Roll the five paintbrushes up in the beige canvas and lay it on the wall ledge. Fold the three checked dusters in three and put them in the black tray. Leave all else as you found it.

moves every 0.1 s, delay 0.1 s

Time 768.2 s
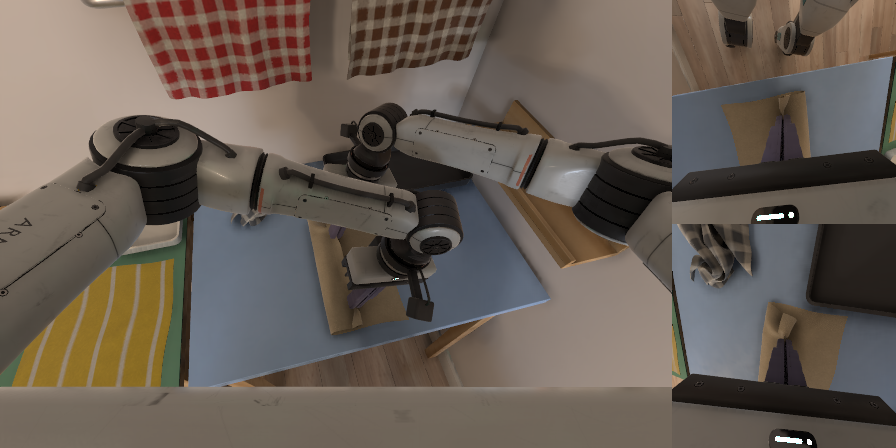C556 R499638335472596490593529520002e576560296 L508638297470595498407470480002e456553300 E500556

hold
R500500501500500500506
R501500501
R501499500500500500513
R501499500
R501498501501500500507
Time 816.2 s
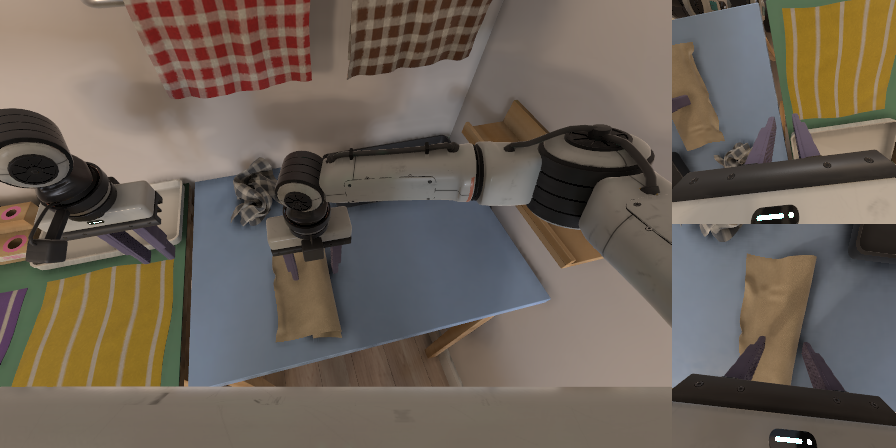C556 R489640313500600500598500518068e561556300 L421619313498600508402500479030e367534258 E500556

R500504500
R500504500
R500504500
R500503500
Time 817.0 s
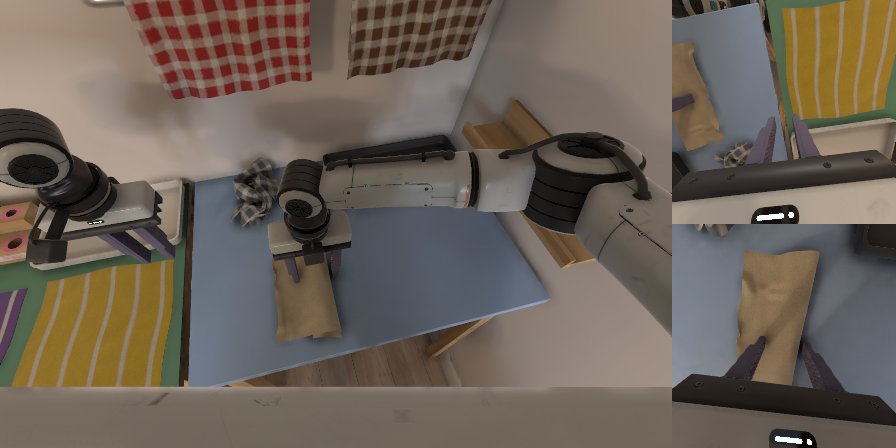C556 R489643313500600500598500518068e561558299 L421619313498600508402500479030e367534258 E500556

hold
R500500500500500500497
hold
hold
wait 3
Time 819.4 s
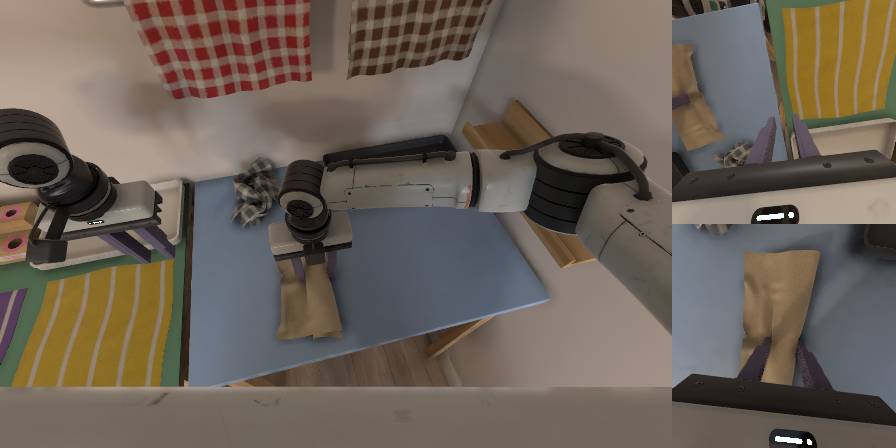C556 R489643313500600500598500519048e561558299 L421619313498600508402500479030e367534258 E500556

hold
R500500500500500500497
hold
R501500500500500500497
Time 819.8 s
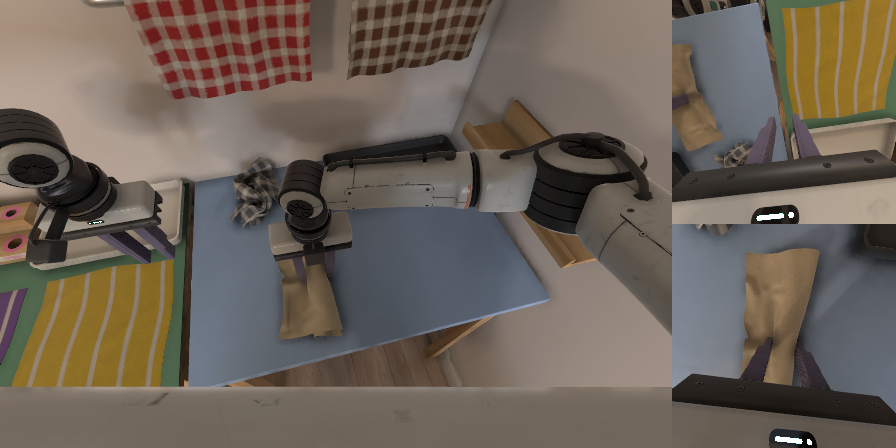C556 R489643313500600500598500519042e561558299 L421619313498600508402500479030e367534258 E500556

hold
hold
hold
R500500501500500500497
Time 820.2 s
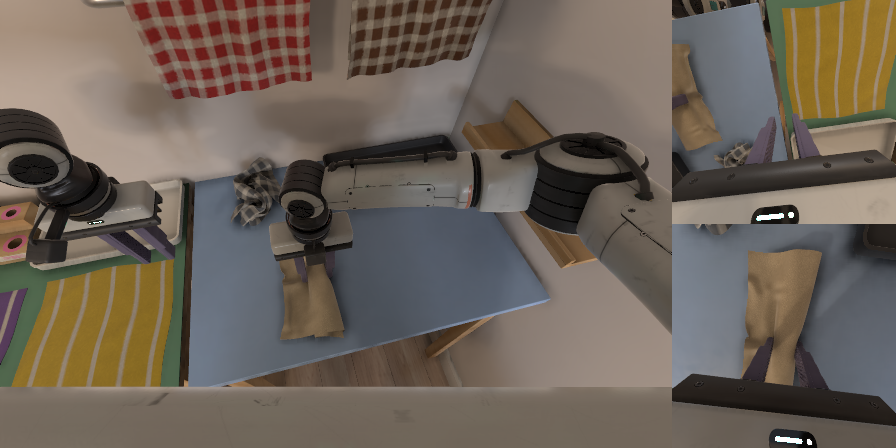C556 R490643313500600500598500519039e561558299 L421619313498600508402500479030e367534258 E500556

hold
R500500500500500500497
hold
R500500500500500500497
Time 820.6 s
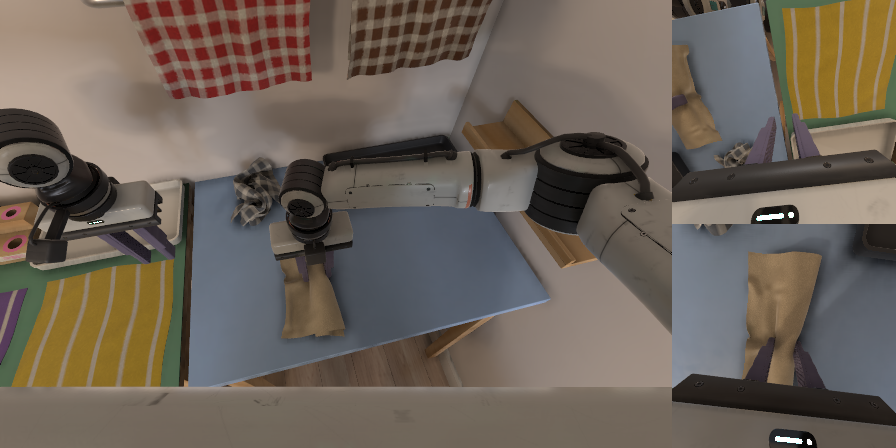C556 R490643313500600500598500519034e561558299 L421619313498600508402500479030e367534258 E500556

hold
hold
hold
hold
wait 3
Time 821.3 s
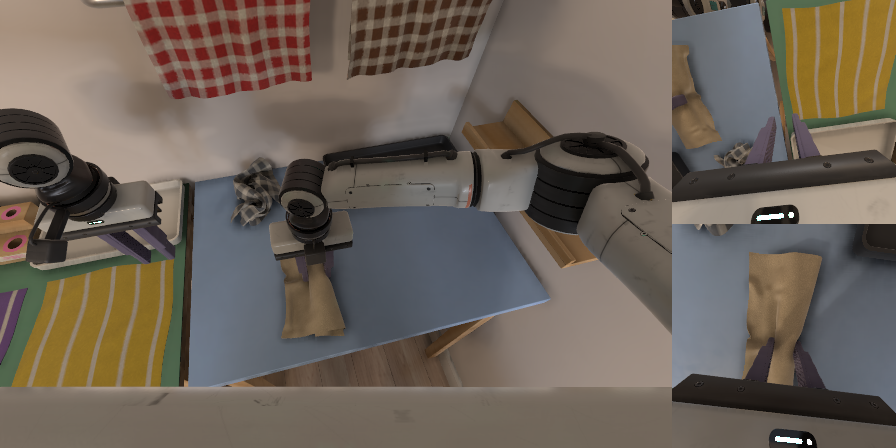C556 R490643313500600500598500519034e561558299 L421619313498600508402500479030e367534258 E500556

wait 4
R500500500
R500499500
R500498500
R500496500
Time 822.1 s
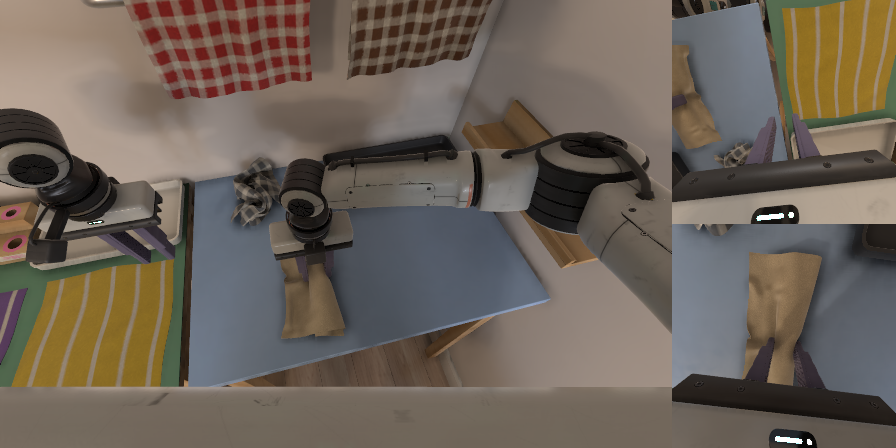C556 R490642313500600500598500519034e561558299 L421619313498600508402500479030e367534258 E500556

R500495500
R501494500
R501494500
R501494500
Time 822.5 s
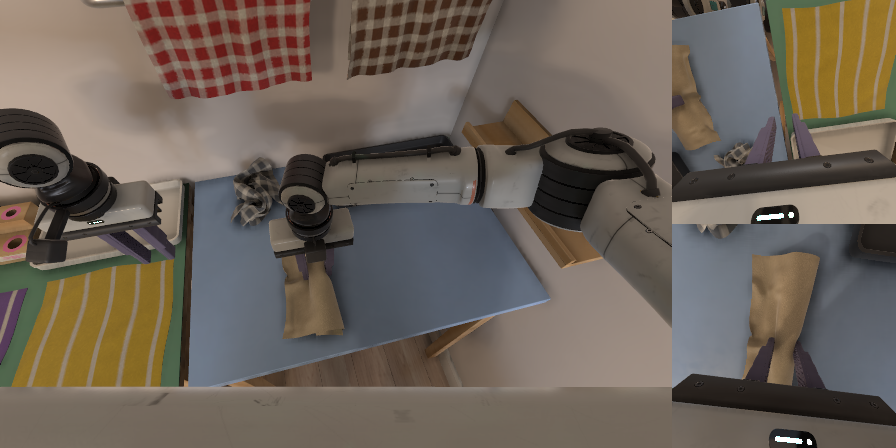C556 R490640313500600500598500519034e562557299 L421619313498600508402500479030e367534258 E500556

R502494501500500499500
R503493501500500498500
R505492501501500497500
R507491502501500495500
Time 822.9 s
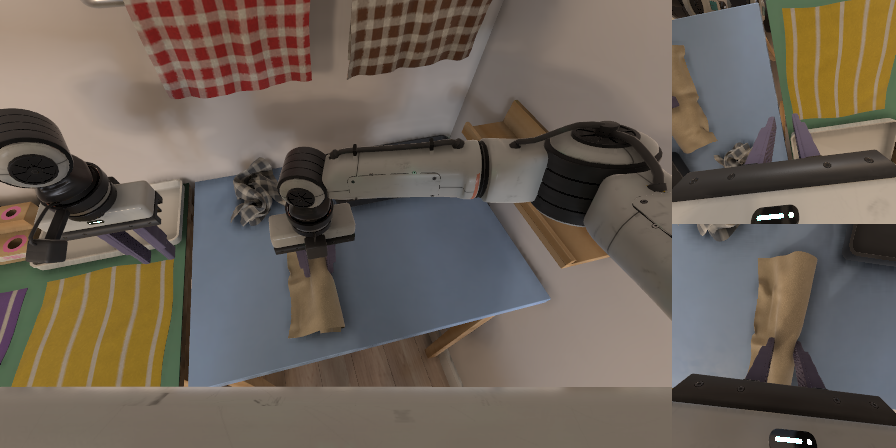C556 R491637314502600500598498519034e562555300 L421619313498600508402500479030e367534258 E500556

R509490502501500493500e493489503
R510489502502499492500e492488503
R511489503502499492500e491488503
R511490503502500492500
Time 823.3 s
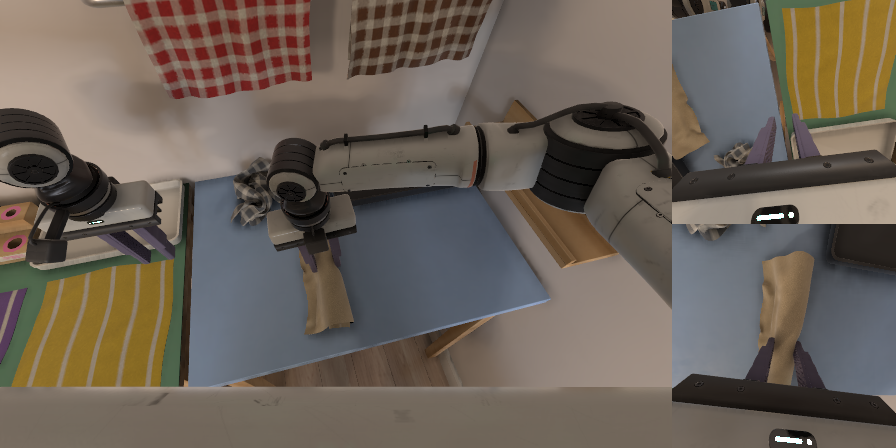C556 R495633315512599503597487520034e560551301 L421619313498600508402500479030e367534258 E500556

R510490503502500492500
R510489502501500492500
R511489503501500492500
R511490503502499492500
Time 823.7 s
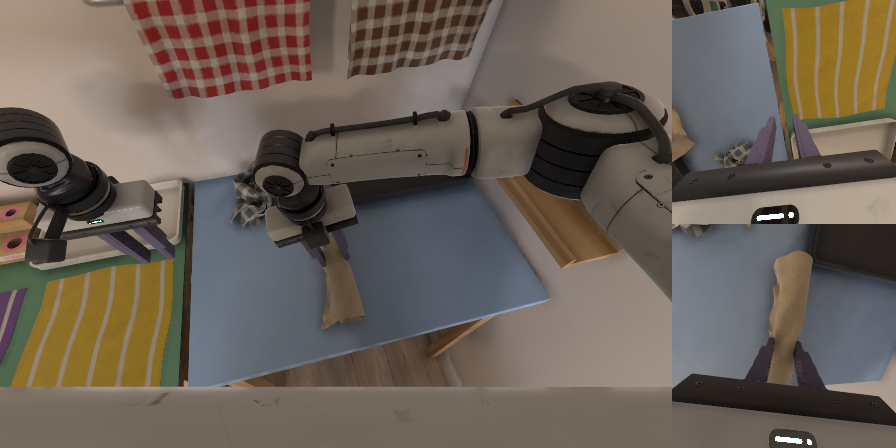C556 R500628316524597505595475519034e556547302 L421619313498600508402500479030e367534258 E500556

R511490503502499492500
R510489502502500492500
R509490502502500492500
R508492502501500493500
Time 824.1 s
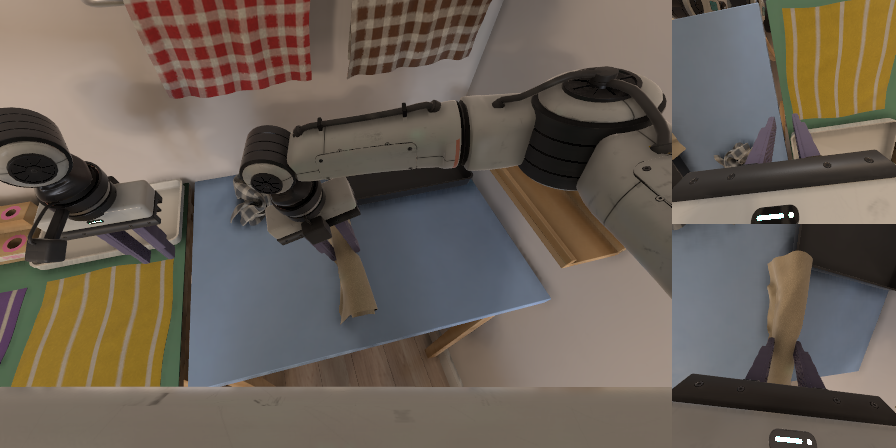C556 R504624317536593508591463519034e553543302 L421619313498600508402500479030e367534258 E500556

R506495501501500496500
R504497501501500498500
hold
hold
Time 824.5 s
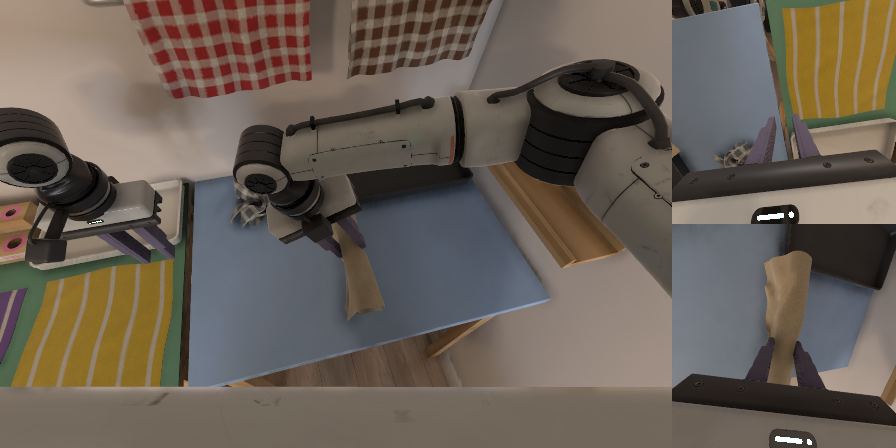C556 R507621318541591509589458518034e552542302 L421619313498600508402500479030e367534258 E500556

hold
hold
hold
hold
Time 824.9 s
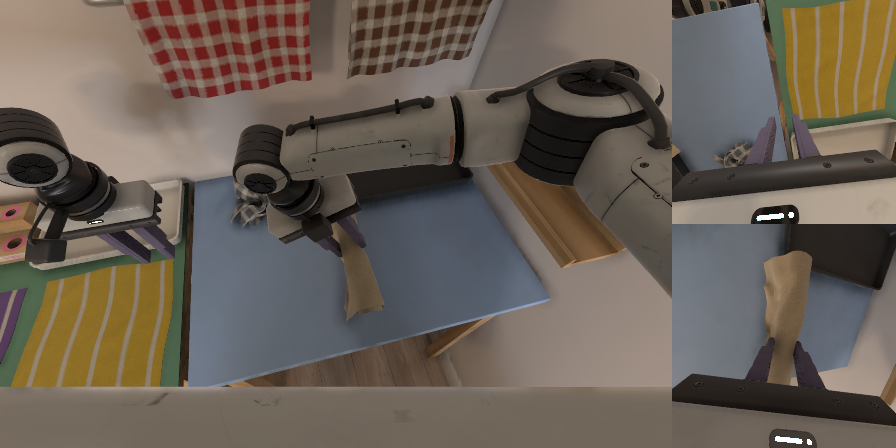C556 R507621318541591509589458518034e552542302 L421619313498600508402500479030e367534258 E500556

R503500500500500499500
R507500501
R513500504500500498500
R518500505501499497500
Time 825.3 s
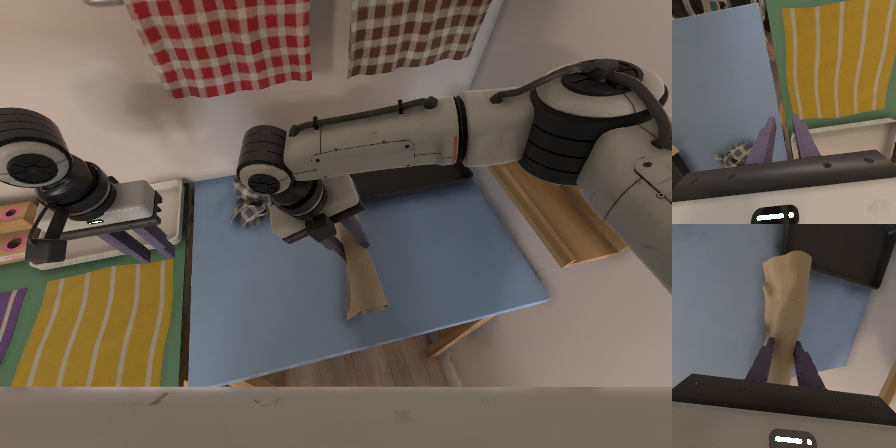C556 R509622318542590509588457518034e552542302 L421619313498600508402500479030e367534258 E500556

R523501505501499497500
R526501506501500496500
R527501507501500496500
R526501507501500496500
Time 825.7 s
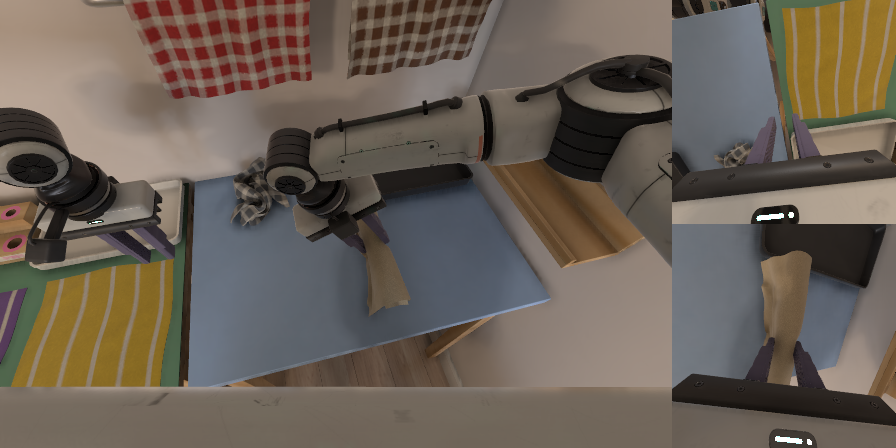C556 R519622320547588511586452518034e558541302 L421619313498600508402500479030e367534258 E500556

R525502506501500496500
R522503506501500496500
R516505504
R510507502
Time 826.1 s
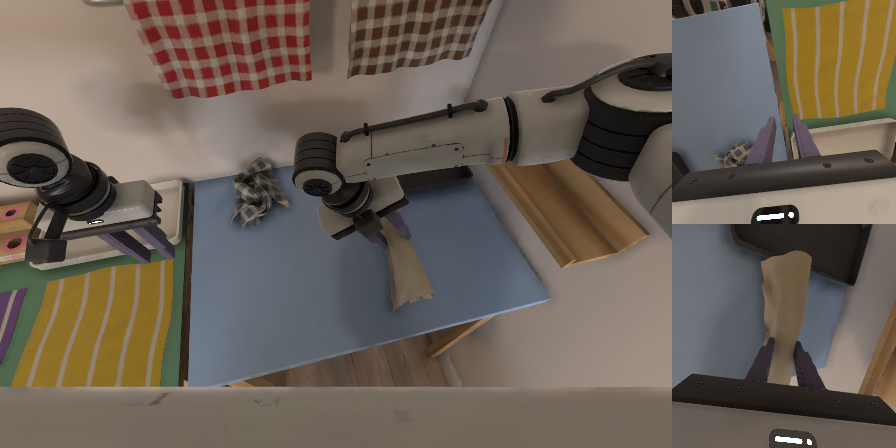C556 R530623323551585512583447518034e564541302 L421619313498600508402500479030e367534258 E500556

R504508501500500499500e499500500
R501508501
R497507500
R494506498
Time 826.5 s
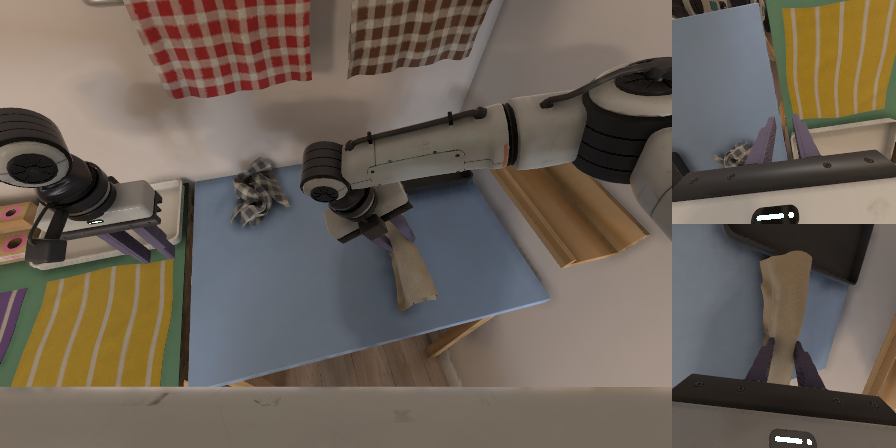C556 R532627323552584512583446518034e565542302 L421619313498600508402500479030e367534258 E500556

R492505498
R491504497
R490504497
R490504498
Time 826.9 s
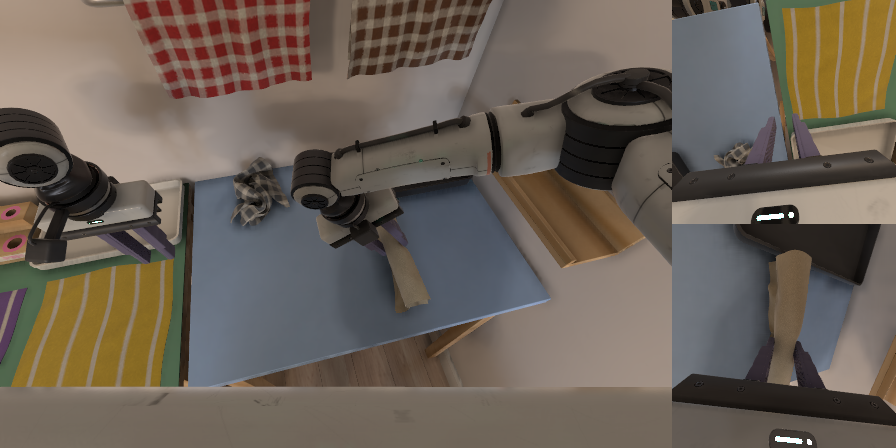C556 R528629322552584512583446518034e562544302 L421619313498600508402500479030e367534258 E500556

R490504498500500501500
R489504497
R489504497500500501500
R489504497500500502500
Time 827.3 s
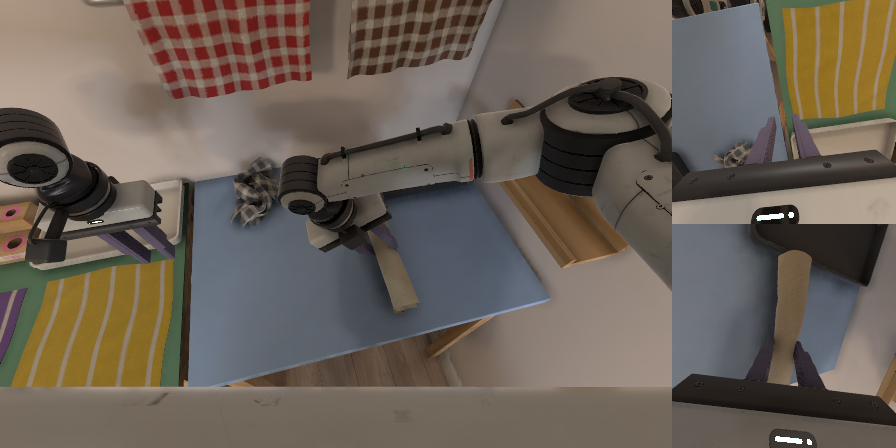C556 R523631321552585512583447518034e558546302 L421619313498600508402500479030e367534258 E500556

R488504497500500502500
R488504497499500502500
R488504497499500502500
R488504497499500503500
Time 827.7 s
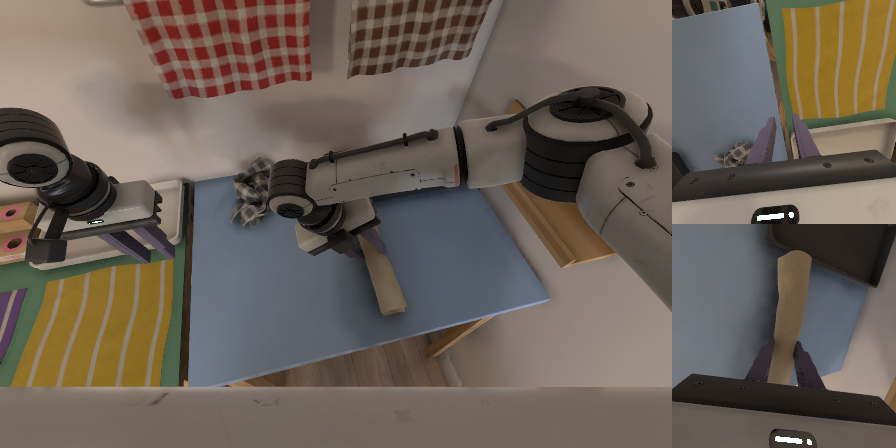C556 R518633320549587511585450518034e555547302 L421619313498600508402500479030e367534258 E500556

R488504497500500503500
R488504497500500503500
R488503497499499505500
R488503497498499506500
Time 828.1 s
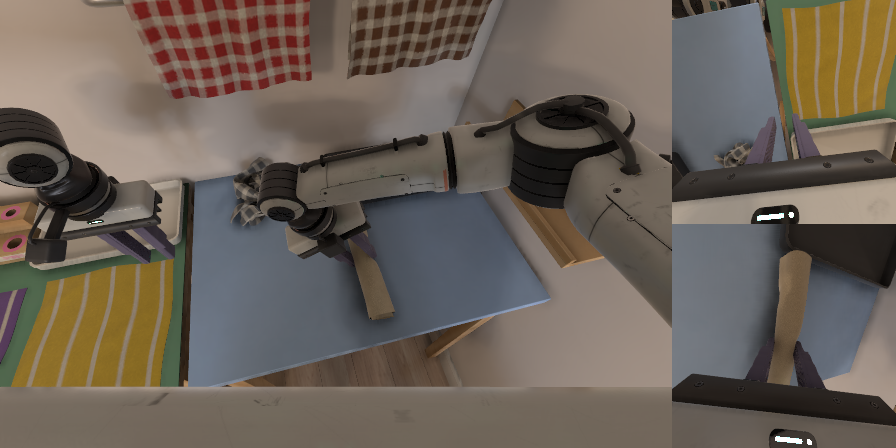C556 R513635319545589510587454519034e552549301 L421619313498600508402500479030e367534258 E500556

R489504497498500506500
R489504497498501507500
R489504497498500507500
R490504498499500507500
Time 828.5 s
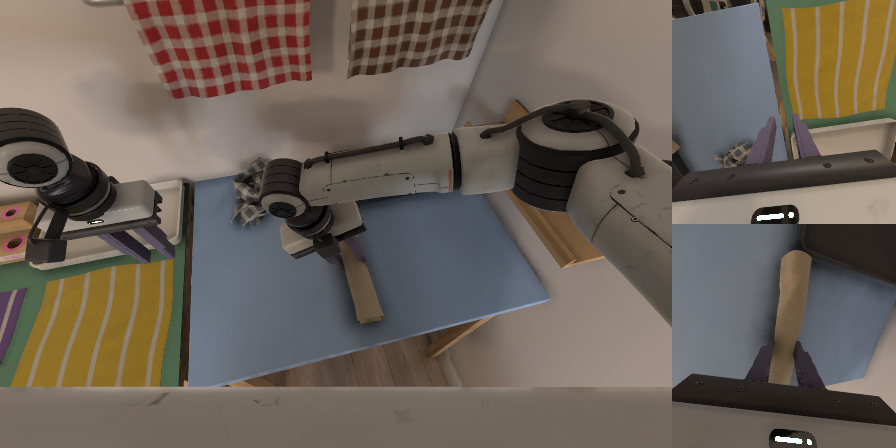C556 R508636317535593508591464520034e554550301 L421619313498600508402500479030e367534258 E500556

R491503498499500507500
R491502498499500506500
R494502498499500504500
R497502499499500502500
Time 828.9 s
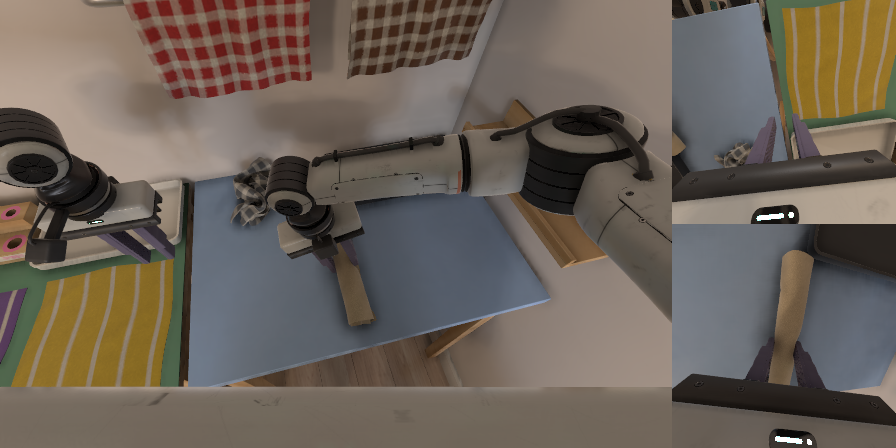C556 R503638317527596506594473521034e557551301 L421619313498600508402500479030e367534258 E500556

hold
R499500500
hold
hold
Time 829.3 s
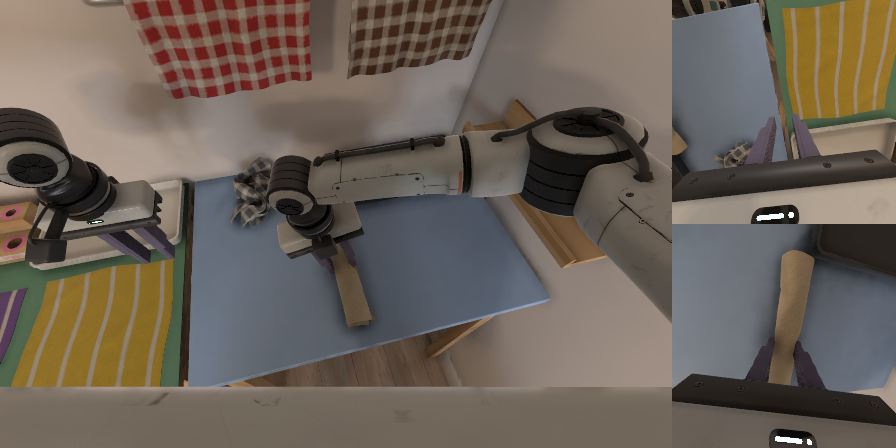C556 R503638316526597506594474521034e557552301 L421619313498600508402500479030e367534258 E500556

R500500500500500501500
R499501500500500502500
R497501499499500504500
R496501499498500506500
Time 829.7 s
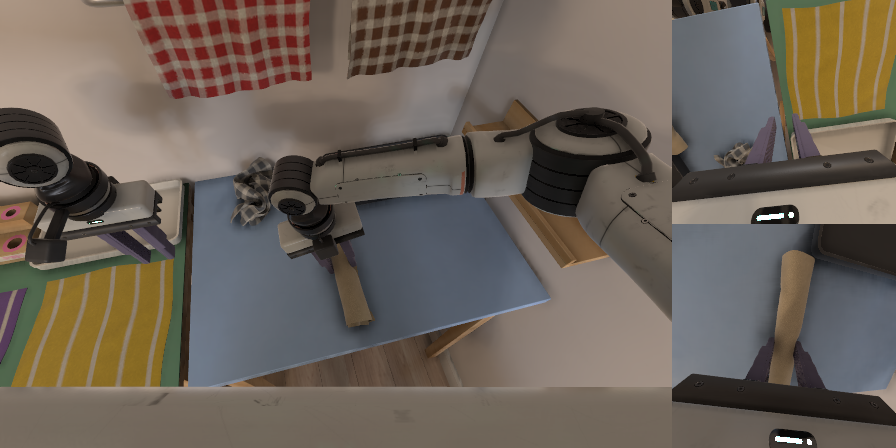C556 R503638316523597506595476521034e558552301 L421619313498600508402500479030e367534258 E500556

R496502499498500507500
R495503499498500508500
R495503499498501508500
R495502499498501509500e514501499
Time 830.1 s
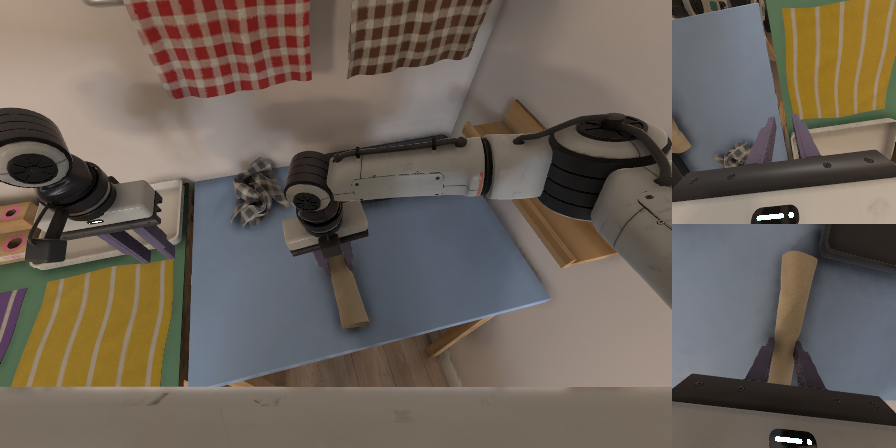C556 R501639316514599503597486521034e563553300 L421619313498600508402500479030e367534258 E500556

R495502499498500509500
R495502499498500509500
R495502498498500510500
R495501499498500510500
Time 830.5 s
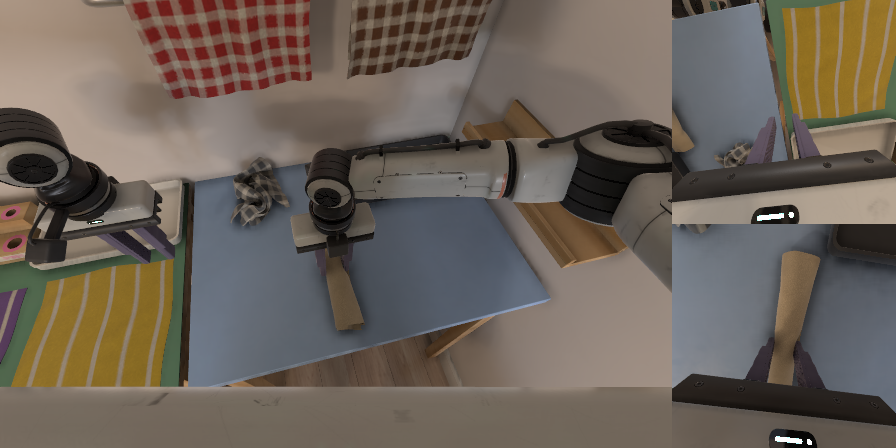C556 R498640315499600499598502521034e569555299 L421619313498600508402500479030e367534258 E500556

R495500500498500511500
R496500499497500511500
R496500499497500511500
R496500499497500511500
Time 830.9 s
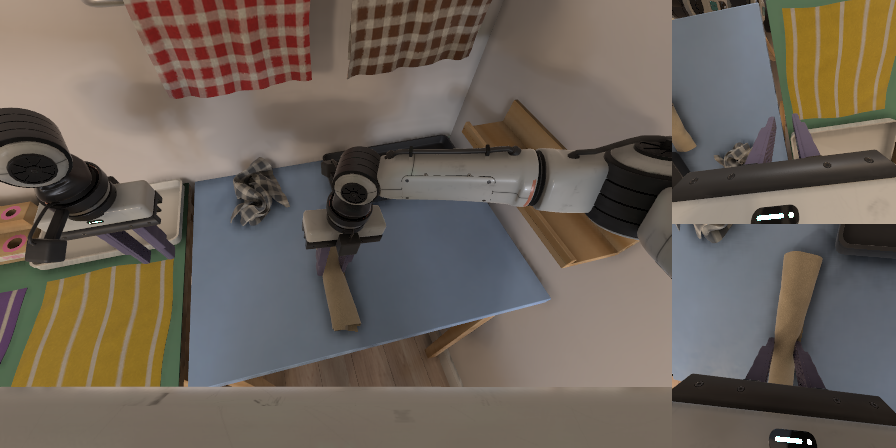C556 R496640315482598496596518520034e578557297 L421619313498600508402500479030e367534258 E500556

R496499499497500511500
R497499499498500511500
R497499499498500511500
R497499499497500511500
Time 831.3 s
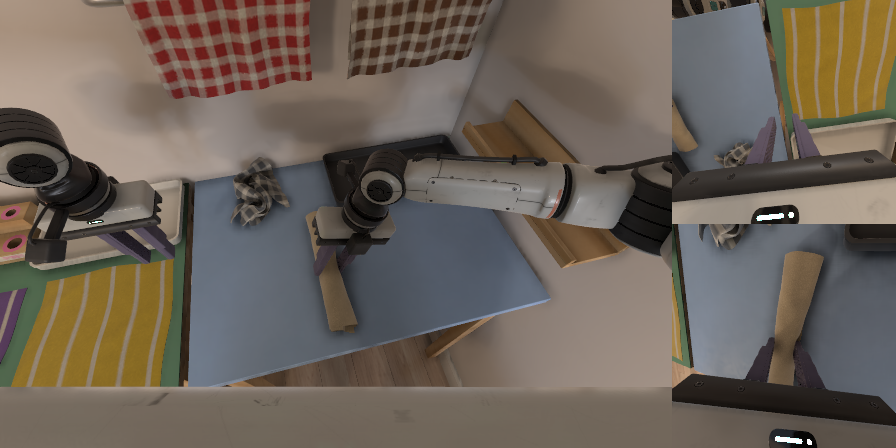C556 R495640315466594493592535520034e585561293 L421619313498600508402500479030e367534258 E500556

R497498499497500510500
R498499500498500509500
R499499500499500506500
R499500500499500503500
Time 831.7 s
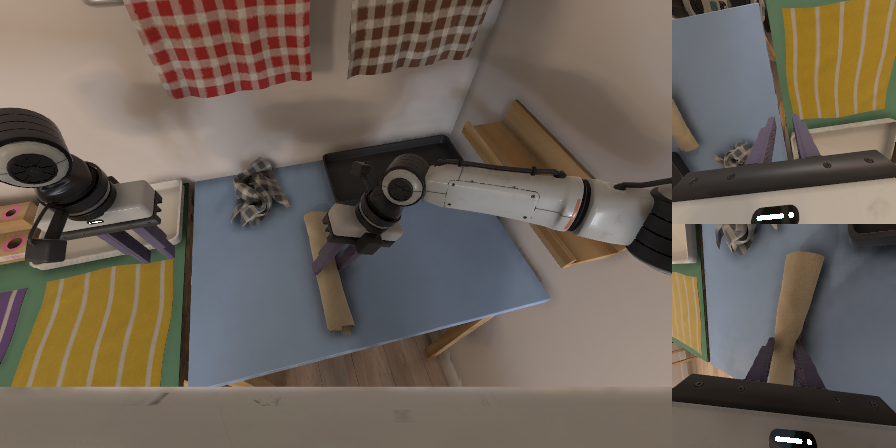C556 R494640314453588489586548518034e591565289 L421619313498600508402500479030e367534258 E500556

hold
hold
hold
hold
R501500499501500498500
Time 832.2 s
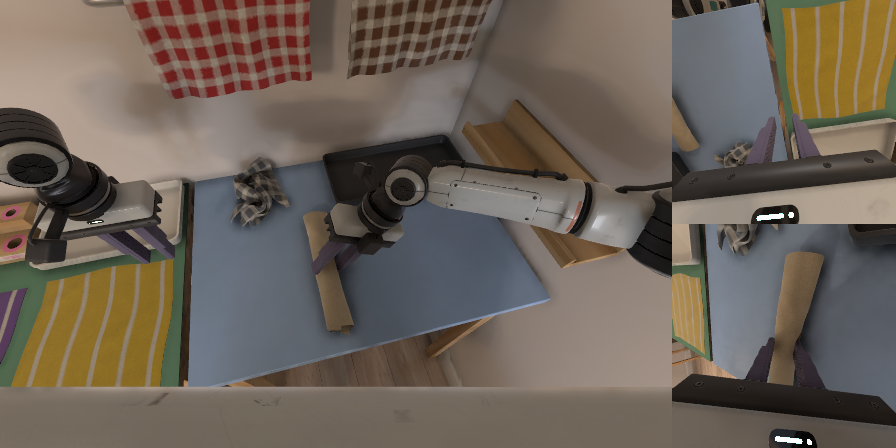C556 R493640315452587489585550518034e591565288 L421619313498600508402500479030e367534258 E500556

R501499500501500496500
R502499500501500494512
R503500501502500492500
R503500500502500491517
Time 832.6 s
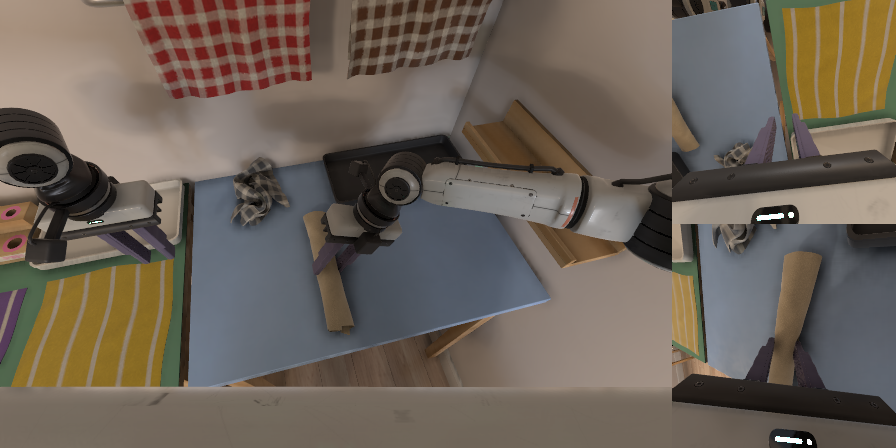C556 R494640314458590490588543519034e590564290 L421619313498600508402500479030e367534258 E500556

R503499501503500490500
R502499500503500489521e484487511
R502499501503500488500
R502500501503500488500
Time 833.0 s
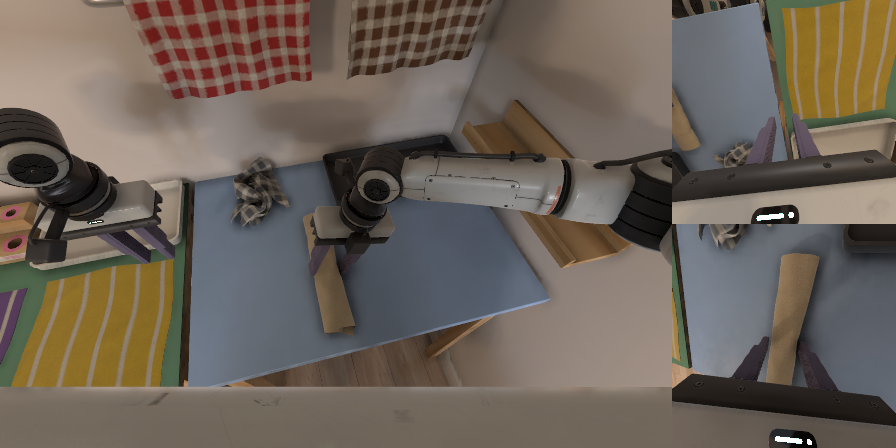C556 R495639315473596494594528520056e584560294 L421619313498600508402500479030e367534258 E500556

R501502500502500490500
R500502500502500491504
R500503500502500491500
R499504501502500492500
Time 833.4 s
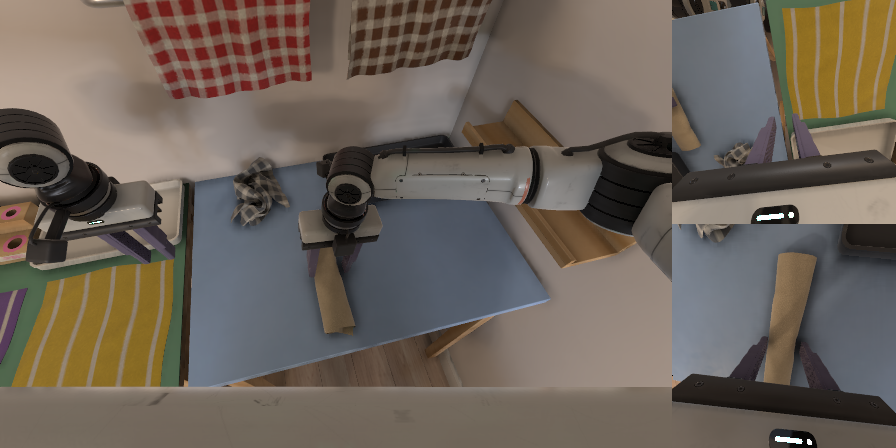C556 R496640315488599497597513521060e576557297 L421619313498600508402500479030e367534258 E500556

R499504501502500494500
R499504500501500495500
R500504500501500496500
R499504500501500497500
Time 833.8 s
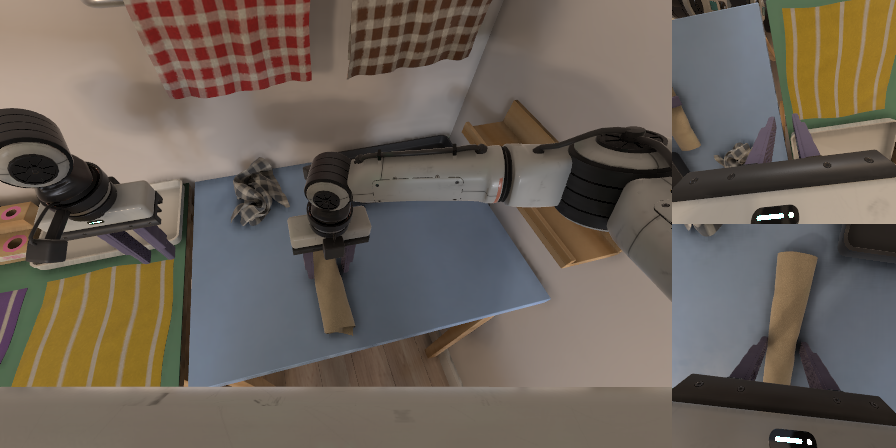C556 R495642315497600499598503521060e569556299 L421619313498600508402500479030e367534258 E500556

hold
R500502500500500499500
hold
hold
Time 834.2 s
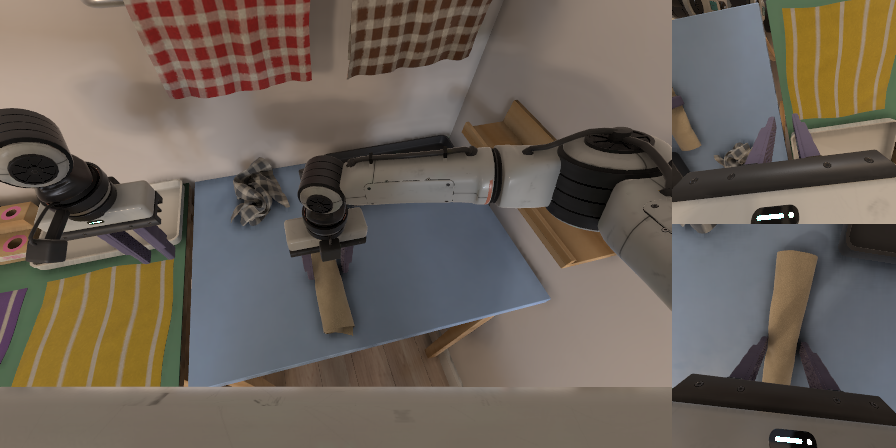C556 R495643315500600500598500521060e566556299 L421619313498600508402500479030e367534258 E500556

hold
R500500500500500500497
R499500500
hold
R499500500
R499500500500500500497
hold
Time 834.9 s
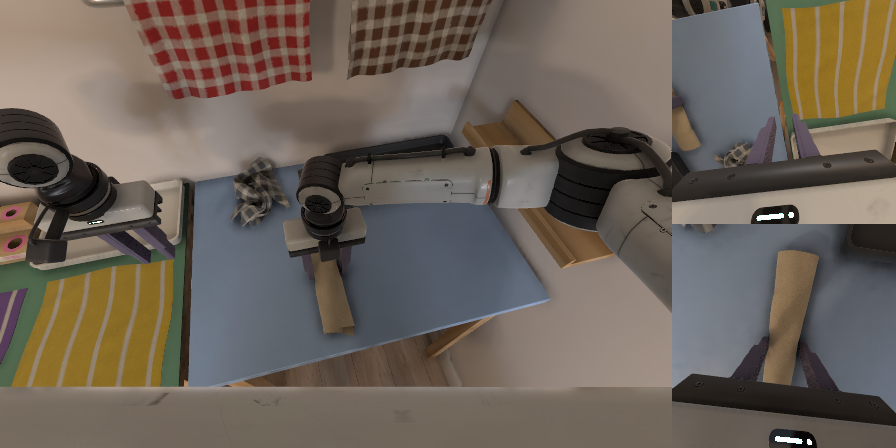C556 R495643315500600500598500521057e566556299 L421619313498600508402500479030e367534258 E500556

R499500500500500500497
hold
R499500500500500500497
hold
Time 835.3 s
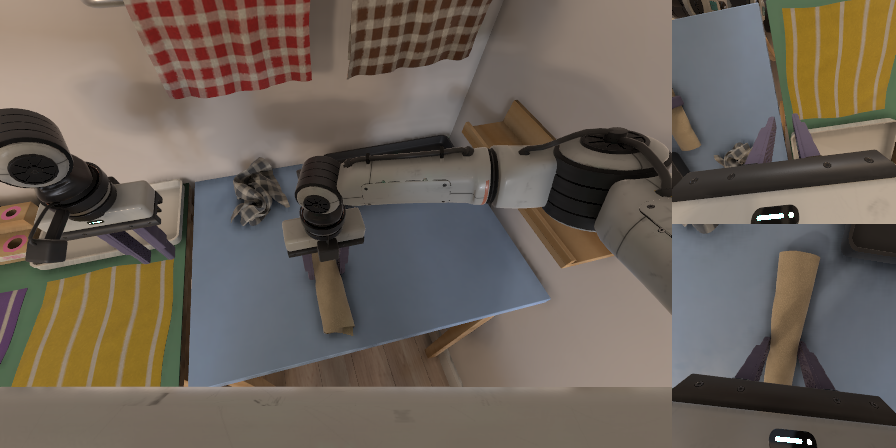C556 R494643315500600500598500521051e566557299 L421619313498600508402500479030e367534258 E500556

R500501500500500500497
hold
R500500500500500500497
hold
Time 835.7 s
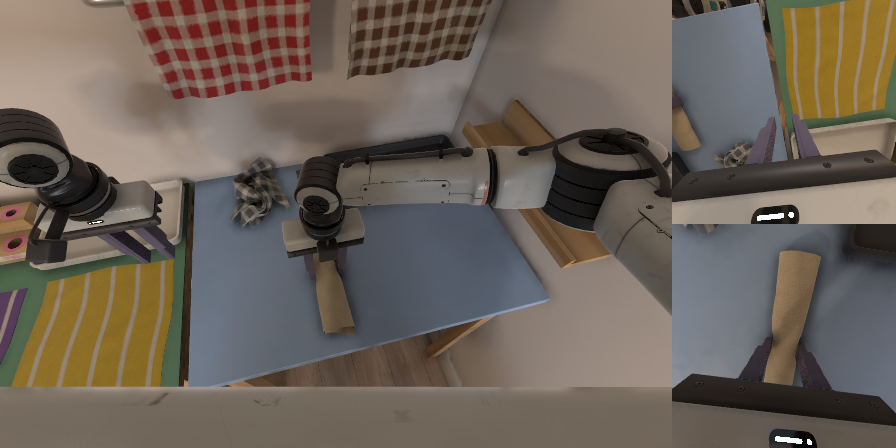C556 R494643315500600500598500521045e565557299 L421619313498600508402500479030e367534258 E500556

R500500500500500500497
R500500500
R500500500500500500497
hold
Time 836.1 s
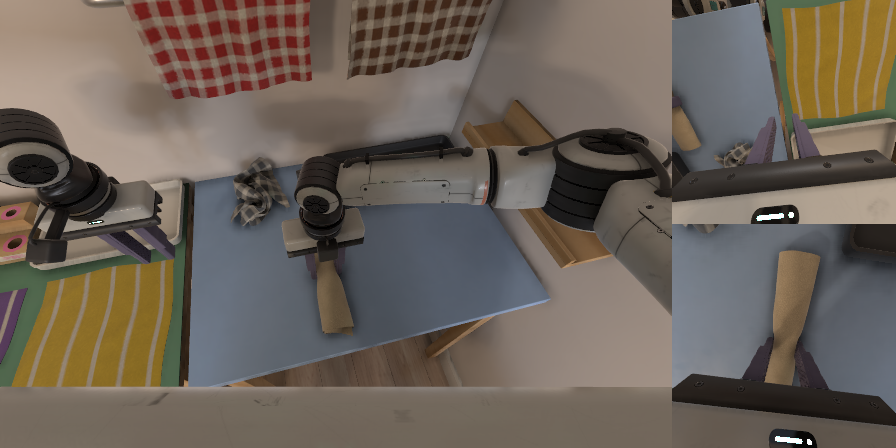C556 R494643315500600500598500521039e565557299 L421619313498600508402500479030e367534258 E500556

R500500500500500500497
hold
hold
R500500500500500499497
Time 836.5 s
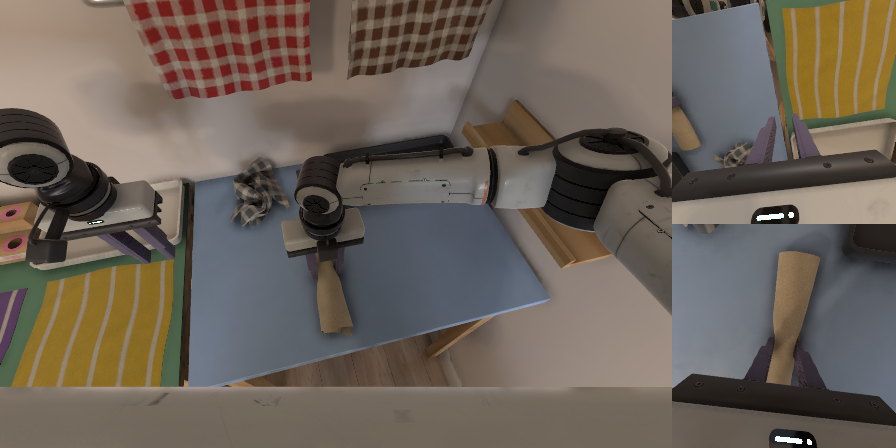C556 R494643315500600500598500521036e565557299 L421619313498600508402500479030e367534258 E500556

hold
R500501500500500500500
hold
hold
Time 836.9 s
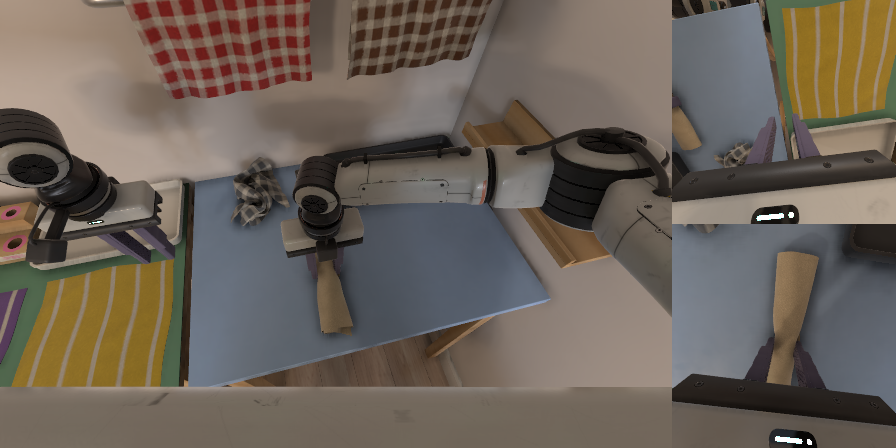C556 R494643315500600500598500521035e565557299 L421619313498600508402500479030e367534258 E500556

hold
hold
hold
hold
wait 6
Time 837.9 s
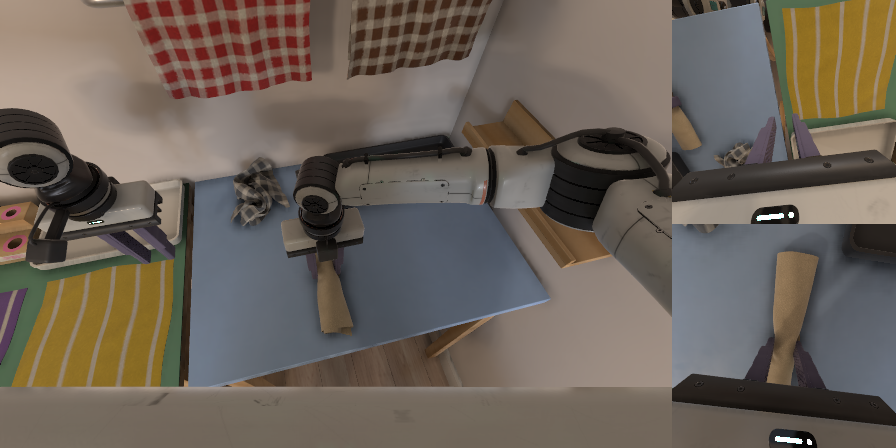C556 R494643315500600500598500521035e565557299 L421619313498600508402500479030e367534258 E500556

hold
hold
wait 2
R500500500
R500499500
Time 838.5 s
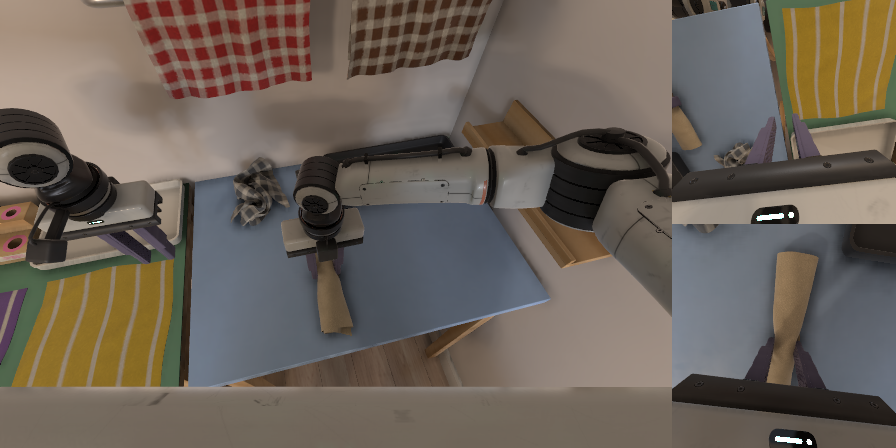C556 R494643315500600500598500521035e565557299 L421619313498600508402500479030e367534258 E500556

R501497500
R501496500
R501495501
R501494501
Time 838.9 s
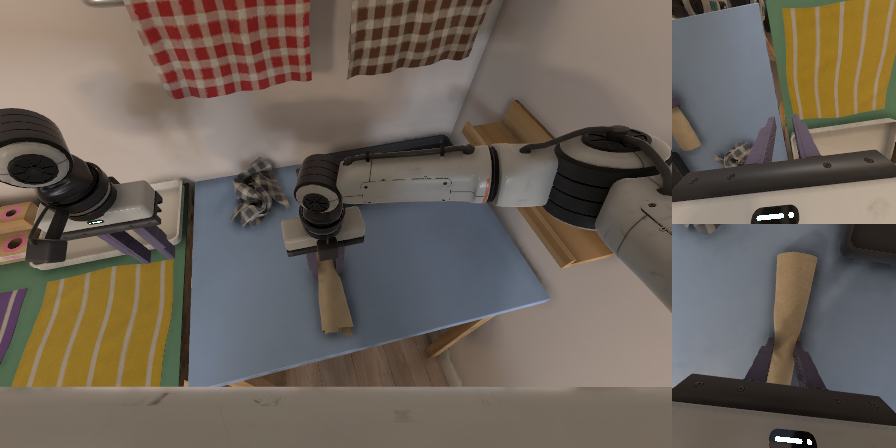C556 R494642315500600500598500521035e566556299 L421619313498600508402500479030e367534258 E500556

R500493500
R501493500
R502493501
R503492501500500499500
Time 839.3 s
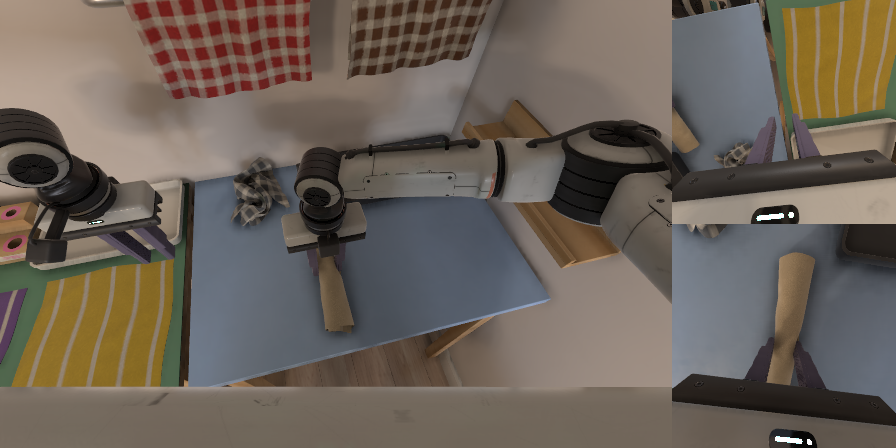C556 R495639315500600500598500521035e566555300 L421619313498600508402500479030e367534258 E500556

R506489501501500497500
R509487501501500496500
R510486502501500495500
R512485503501500494500
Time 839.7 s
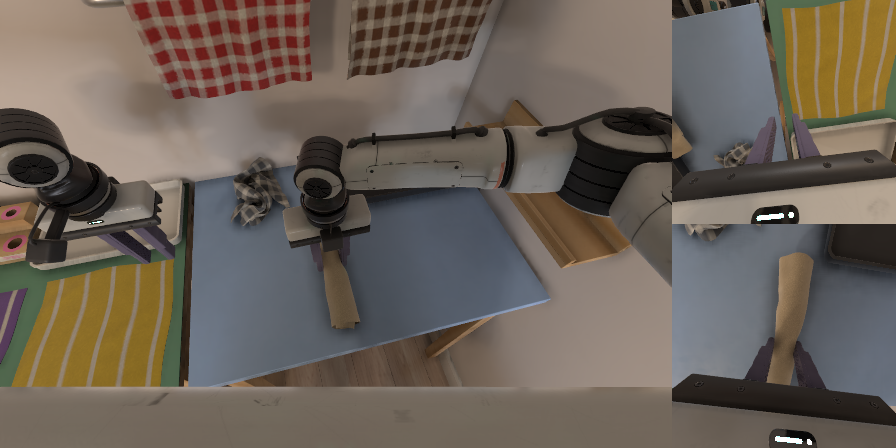C556 R498634316504600501598495521034e567552300 L421619313498600508402500479030e367534258 E500556

R512485503501499494497
R512485503501499494500
R512485502501500494500
R510488502501500495500
